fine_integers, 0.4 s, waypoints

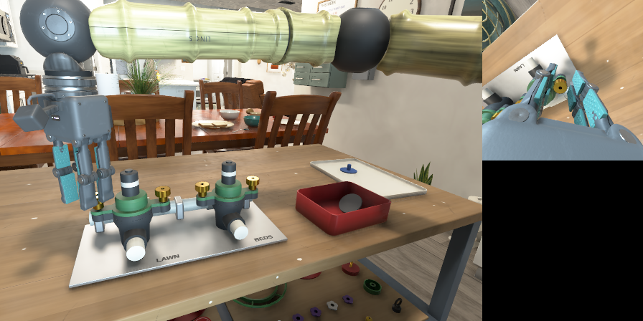R 676 406 920, 0 0 -100, 86 51 0, 31. Camera 221 424 1105, 79 -53 -31, -55 -83 4
67601,40554,92011,-15556,-27285,5,3131

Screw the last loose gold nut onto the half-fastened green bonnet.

66923,39515,91926,-2931,-31241,52,3133
